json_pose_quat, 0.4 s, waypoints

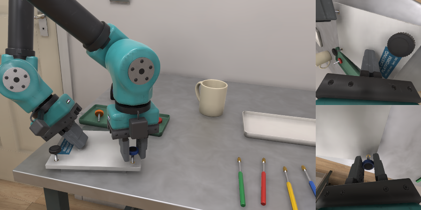R 701 -100 50, 0 0 -100, 89 46 0, 24. L 568 -55 35, 64 7 -76, -76 -9 -65, 0. Camera 806 -615 396, -10 91 -41, 99 12 3
{"right": {"position": [0.701, -0.100, 0.050], "rotation": [0.003, -0.520, -0.854, -0.001], "gripper": 0.024}, "left": {"position": [0.568, -0.055, 0.035], "rotation": [0.256, -0.700, 0.625, -0.232], "gripper": 0.000}}

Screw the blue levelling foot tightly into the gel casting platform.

{"right": {"position": [0.700, -0.099, 0.051], "rotation": [0.005, -0.830, -0.558, 0.002], "gripper": 0.019}, "left": {"position": [0.568, -0.054, 0.027], "rotation": [0.251, -0.703, 0.624, -0.230]}}
